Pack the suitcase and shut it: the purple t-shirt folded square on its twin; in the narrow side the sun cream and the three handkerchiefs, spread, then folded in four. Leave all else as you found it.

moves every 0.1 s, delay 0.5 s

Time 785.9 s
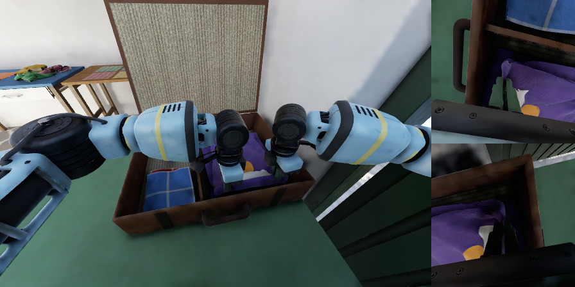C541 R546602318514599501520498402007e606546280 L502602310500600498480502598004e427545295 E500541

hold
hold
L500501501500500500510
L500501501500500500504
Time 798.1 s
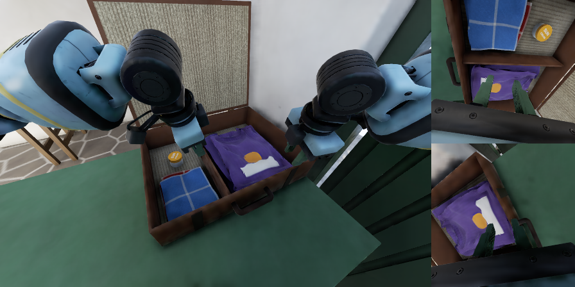C541 R547572314508597523517522404031e614532272 L480562318517592535463473589036e397526285 E500541

R504502483498502501500 L457478522505494488500e473509472
R503503484498501501504 L458478523505494488503e478508475
R503503484499501501500 L460478523505494488500e483507479
R503503485499502502500 L462479524505494488503e486507482
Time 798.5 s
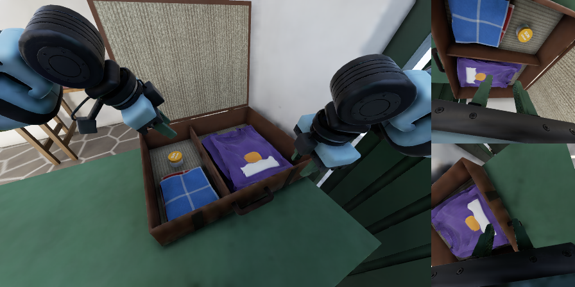C541 R549573306507597522514521403034e617533269 L462553324531585544451475583039e377531273 E500541

R503503486498502501500 L465481525505494488500e490506486
R502503488498502501500 L468481526505494487500
R501504489 L470482528505494487500
R501504489499502501500 L471482531505494488505
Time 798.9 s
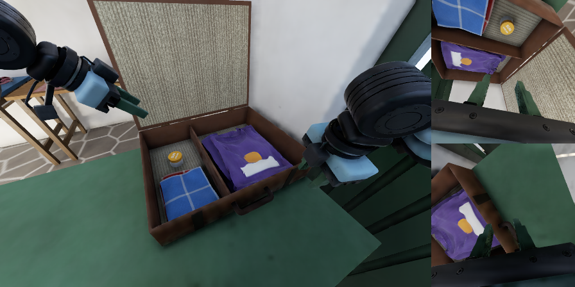C541 R551573299506598519512519402038e621533266 L445545333540576551441479578047e366534261 E500541

R501505489499502501500 L471482534505494488500
R500507490498502501500 L470481536505494488500
R500508490498502501500 L469481538505494488500
R500508490499502501500 L470481540506494488505e511499516
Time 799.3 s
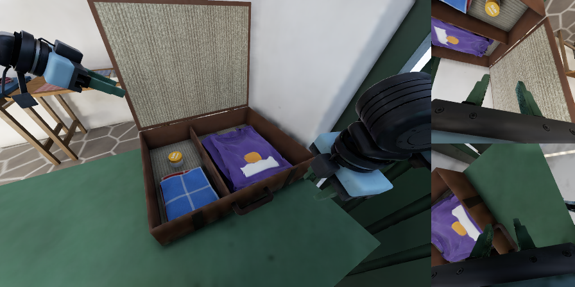C541 R552575293504598518509517402038e623534263 L429536343548563561431485571050e361537255 E500541

R500508490499502501500 L471482539506494487500e513498518
R499508491499502501500 L472483537505494487500
R499508492499501501500 L476485533505494488500
R500507493498502501500 L479487531505493488504
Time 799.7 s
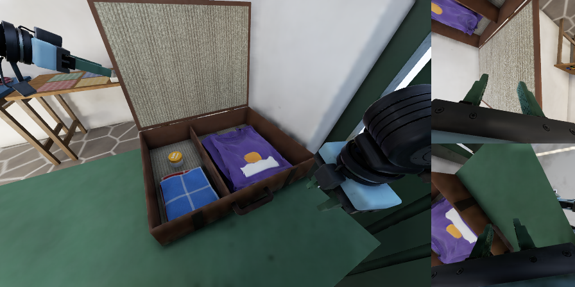C541 R552578288503599516506515401038e625536261 L413526359554547570422495563055e362539257 E500541

R500506495 L484489526505493488500
R499505496499502501500 L488492520505494489500
L493496511503496493500
hold
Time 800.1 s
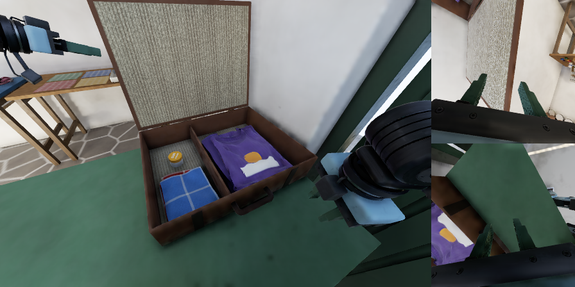C541 R552581284502599514503514401038e626537260 L400518375555531578417506556060e368538265 E500541

hold
hold
hold
hold
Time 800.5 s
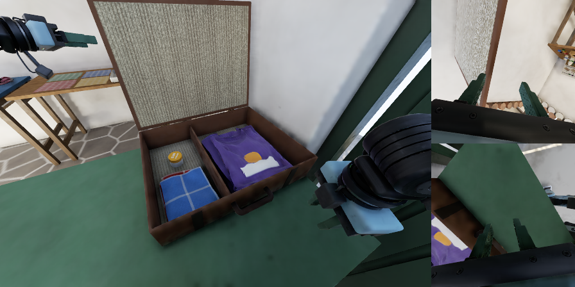C541 R552584281501599512500512401038e626538259 L393513387552515584415517549064e375539272 E500541

hold
hold
L501500500
hold
hold
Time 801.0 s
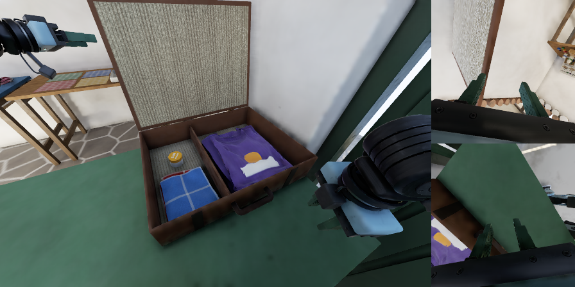C541 R552584281501599512499512401038e626538259 L392513387551513585414518548064e375540272 E500541

hold
L511499503501500500500
L522499506501500500497
R501500500 L529499509501500500500
L529499509501500500500e507497506
Re502495498 L524499507501500501500
L517498505502500501500
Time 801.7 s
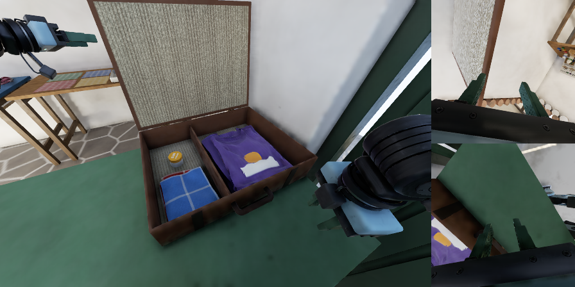C541 R552584281501599512499512401038e626538259 L392513387551513585414518548064e375540272 E500541

L508500503
L502501501
L500500500
L500500499500500500489
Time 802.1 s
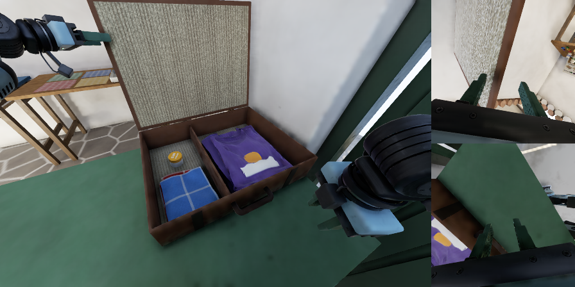C541 R552584281501599512499512401038e626538259 L403513391551512585414517548061e377539275 E500541

hold
hold
hold
L500500500500500500490
